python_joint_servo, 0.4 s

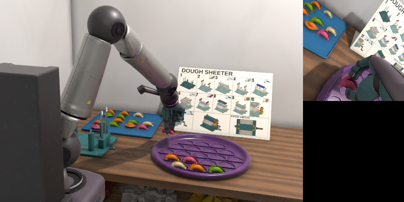R joints 57 22 27 106 19 22 -44, 508 -228 82, 1 0 -100, 99 -11 1, 27, tips 15 25 124, 24 67 125, 6 66 125, -10 41 61, -21 40 56. Torso joints 571. Base. Camera -701 -413 547, 94 20 -28, 22 -98 3
arm.servo_j([0.999, 0.387, 0.474, 1.849, 0.337, 0.379, -0.773])
arm.gripper.move(0.027)
arm.move_thumb(0.015, 0.025, 0.124)
arm.move_index(0.024, 0.067, 0.125)
arm.move_middle(0.006, 0.066, 0.125)
arm.move_ring(-0.010, 0.041, 0.061)
arm.move_little(-0.021, 0.040, 0.056)
torso.move(0.571)
base.move(0.000, 0.000, 0.000)

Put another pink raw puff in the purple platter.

arm.servo_j([1.370, 0.478, 0.591, 1.763, 0.420, 0.565, -1.168])
arm.gripper.move(0.012)
arm.move_thumb(0.016, 0.030, 0.123)
arm.move_index(0.023, 0.066, 0.125)
arm.move_middle(0.006, 0.066, 0.126)
arm.move_ring(-0.010, 0.041, 0.062)
